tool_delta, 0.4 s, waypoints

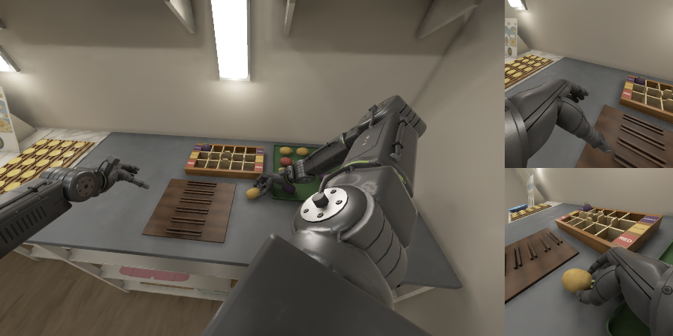R 19 592 460, -63 65 -43, -45 15 88, 19, tips 13 17 104, 12 61 105, 5 37 58, -8 34 52, -17 33 47. L -348 440 395, 49 80 36, 66 -7 -75, 81, tips 13 10 103, 18 -89 104, 3 -90 105, -11 -90 102, -24 -88 86. Base. Head -54 45. Camera 1472, 0 71 70, 100 0 0

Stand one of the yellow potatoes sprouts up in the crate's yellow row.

R510499491500500500485t501520495i503480495m500500496r500500497l500501497 B500500500
